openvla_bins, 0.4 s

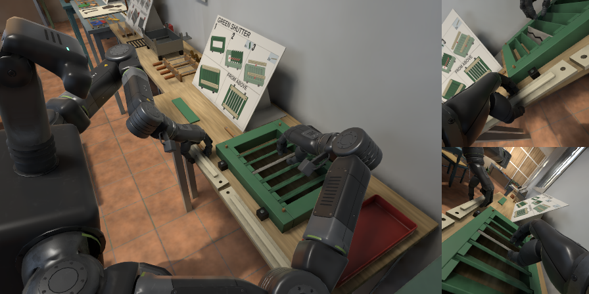R 179 23 738, -13 48 86, -47 -80 37, 15, tips 15 32 124, 23 62 125, 6 62 125, -10 40 66, -21 39 59. L -68 29 842, 14 69 71, -85 45 -27, 31, tips 17 -24 124, 23 -70 125, 6 -70 125, -10 -42 56, -22 -41 51. Base. Camera 592, -5 -75 -66

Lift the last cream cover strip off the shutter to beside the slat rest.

127 132 135 128 127 128 40 128 128 128 128 128 128 128 128 128 128 128 128 128 128 128 128 128 128 128 128 128 44 128 128 128 128 128 128 128 128 128 128 128 128 128 128 128 128 128 128
